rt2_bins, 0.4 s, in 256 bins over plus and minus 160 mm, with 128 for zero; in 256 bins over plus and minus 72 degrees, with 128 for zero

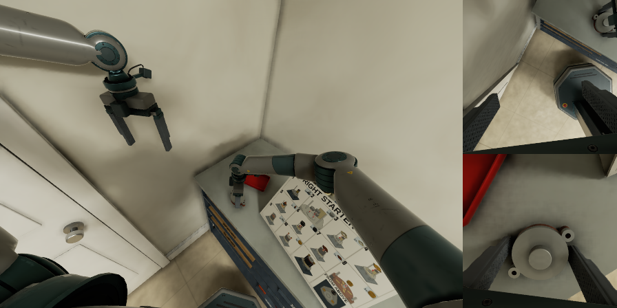R 586 82 873, 0 0 -100, -99 -14 0, 90. L 469 373 1289, 0 0 -100, 0 -100 0, 128. Base. Camera 138 21 1611, 72 16 -68, 21 -98 0

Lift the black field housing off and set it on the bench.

0 130 126 173 128 128 128 77 128 128 128 128 128 128 0 128 128 128
